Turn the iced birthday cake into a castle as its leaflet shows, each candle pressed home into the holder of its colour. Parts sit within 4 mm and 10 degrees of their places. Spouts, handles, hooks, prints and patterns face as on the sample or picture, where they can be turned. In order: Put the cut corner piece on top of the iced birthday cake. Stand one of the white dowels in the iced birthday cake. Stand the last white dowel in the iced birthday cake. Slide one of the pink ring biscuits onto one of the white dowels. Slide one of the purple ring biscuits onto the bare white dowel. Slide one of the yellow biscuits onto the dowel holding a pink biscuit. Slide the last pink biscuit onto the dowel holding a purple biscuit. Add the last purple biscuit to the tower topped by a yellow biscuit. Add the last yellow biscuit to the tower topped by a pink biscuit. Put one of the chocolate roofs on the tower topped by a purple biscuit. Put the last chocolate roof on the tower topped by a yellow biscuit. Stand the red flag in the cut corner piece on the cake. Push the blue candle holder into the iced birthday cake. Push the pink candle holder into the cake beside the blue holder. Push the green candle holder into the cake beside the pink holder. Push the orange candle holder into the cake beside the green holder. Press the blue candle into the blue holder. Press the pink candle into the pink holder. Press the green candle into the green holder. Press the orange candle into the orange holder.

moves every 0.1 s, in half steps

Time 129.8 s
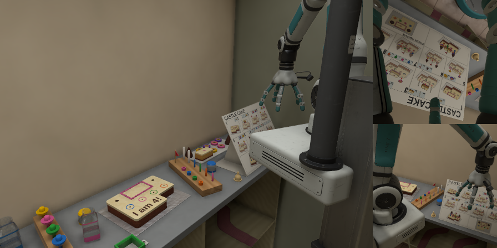C518 R604575534500600500408500460158t500410647i585472647m553573647r447573647l415472647e604458448

R501498498
R486498502500504500500t500504500i496501500m498497500r502497500l504501500
R462498505501512503500t500507500i493502500m496494500r504494500l507502500
R433496508501520503500t500510500i491503500m494492500r506492500l509503500
R410494510501526503500t500510500i491503500m494492500r506492500l509503500
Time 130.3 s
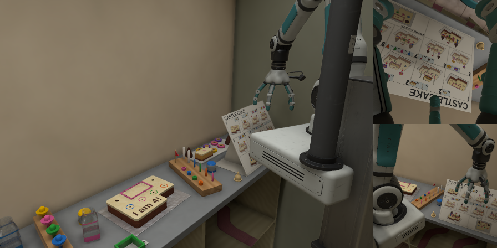C518 R593575536499600500404499471145t500419647i577475647m547565647r453565647l423475647e603458449

R398494511500530504500t500509500i490503500m494492500r506492500l510503500
R395494512502530505500t500506500i490504500m494492500r506492500l510504500
R394496514502530505500t500505500i490504500m494491500r506491500l510504500
R396494514501530507500t500505500i490503500m494491500r506491500l510503500
R397494513501530507500t500506500i490503500m494491500r506491500l510503500
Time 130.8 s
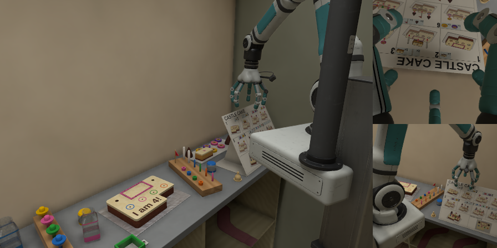C518 R564574540496600502400496499117t500430647i562480647m538552647r462552647l438480647e596460455

R397494513502530505500t500507500i489503500m493491500r507491500l511503500
R397494513500532504500t500508500i489503500m493491500r507491500l511503500
R397494513500532504500t500509500i496501500m497497500r503497500l504501500
R397496513502530505500t500509500i496502500m497496500r503496500l504502500
R397498513501530507500t500509500i497501500l503501500
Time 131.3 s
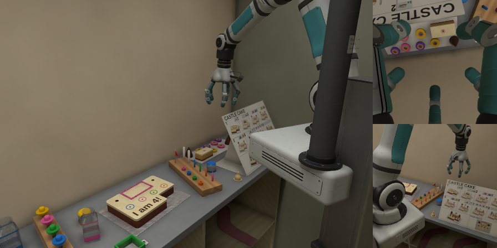C518 R534573544493600504404492528094t500443647i551483647m532544647r468544647l449483647e586464462

R403514514501530507500t500501499i495502499m497496499r503496499l505502499
R410536515502530505500t500509499i484505497m490486497r510486497l516505497
R430560514502530505500t500503500i500500499m500500499r500500499l500500499
R456582511502530505500t500508499i495502499m497496499r503496499l505502499
R484598510502530505500t500499500i507498501m505506501r495506501l493498501
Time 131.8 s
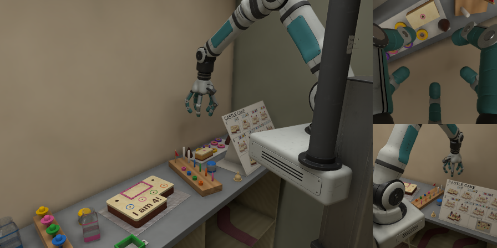C518 R514588548491599507417489555078t500451646i544486645m527537645r473537645l456486645e573473472

R504604509502530505500
R517604506502524505500
R521604504
R520602506502504501500
R520602506r500501500
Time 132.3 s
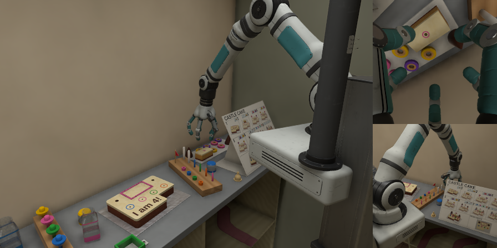C518 R517615550490599509426487566086t500449646i548484646m530541646r470541646l452484646e567484482

R518588505
R514566503
R509538500
R505514498
R503500499
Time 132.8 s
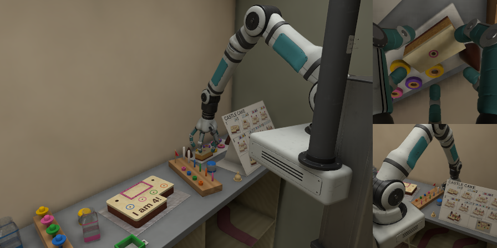C518 R520631550490599510426486566086t500449646i549484646m530541646r470542646l452484646e564492489

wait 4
R504496497
hold
R503496499
hold
hold
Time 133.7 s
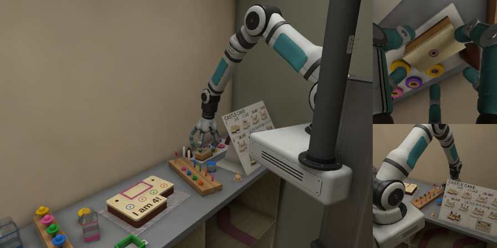C518 R520630550490599510426486566086t500449646i549484646m530541646r470542646l452484646e564492488

Rt500512500i512496500m497497500r503496500l488496500
hold
Rt500510500r502497500
hold
hold
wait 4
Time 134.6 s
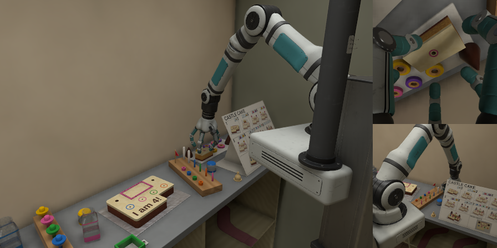C518 R520630550490599510426486566073t500461646i560481646m528538646r472539646l440481646e564492488

R503518499
R504538497499500502500
R503544499
R503536499
R504520497
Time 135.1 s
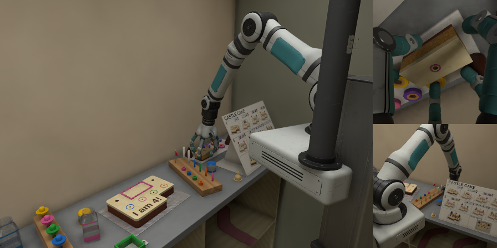C518 R520639550490599509426486566073t500461646i560481646m528538646r472539646l440481646e562497492

hold
hold
Rt500501500i498501500m499499500r501499500l502501500
Rt500505500i495502500m498496500r503496500l505502500
hold
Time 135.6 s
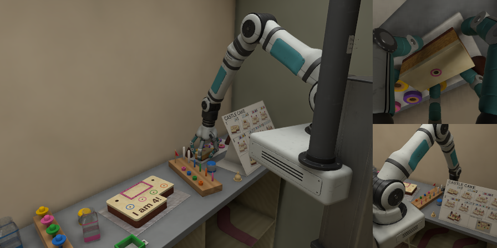C518 R520640550489599509426486566068t500464646i557482646m526537646r474536646l443482646e562498492

Rt500505500i495501500m497496500r503496500l505501500
Rt500505500i495501500m497496500r503496500l505501500
Rt500505500i495501500r502496500l505501500
Rt500505500i495502500m497496500r503496500l505502500
Rt500505500i495502500m497496500r503496500l505502500
